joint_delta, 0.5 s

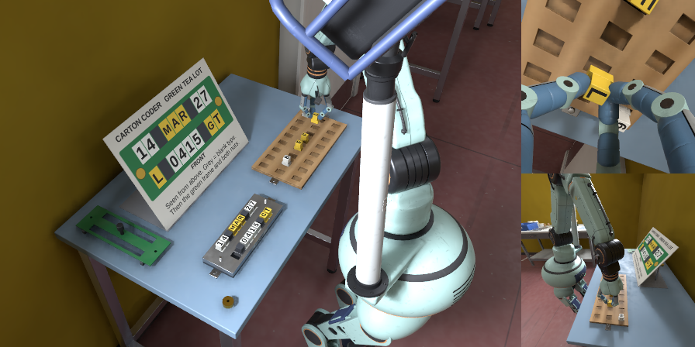R joints 29 27 109 6 37 -46, 397 -226 67, 0 0 -100, 98 21 0, 11, tips 0 -25 147, 7 4 146, -6 4 146. Torso joints 283. Base. Camera -329 809 1049, 48 -52 -71, -74 -68 0

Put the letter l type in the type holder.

R411405616485475599489t500512495i490492493m509492494
